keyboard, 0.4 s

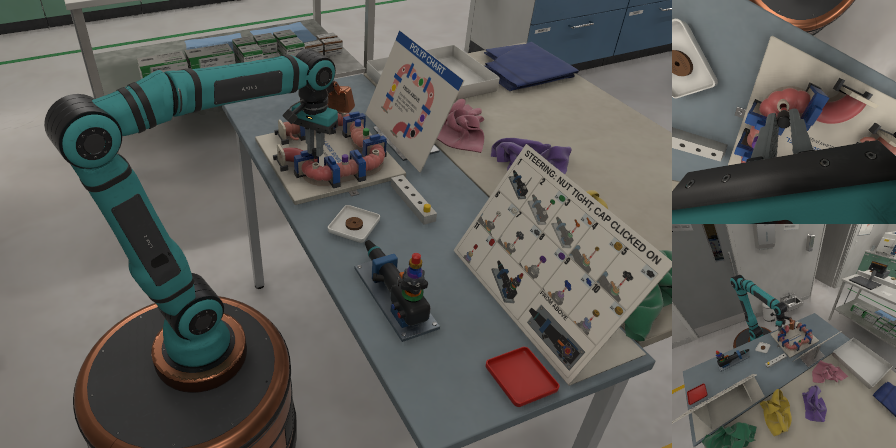R -57 881 1391, 0 100 0, -87 0 50, 17. Base. Camera 1848, 0 63 78, 100 0 0

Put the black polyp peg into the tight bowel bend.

> f6 s1 x17
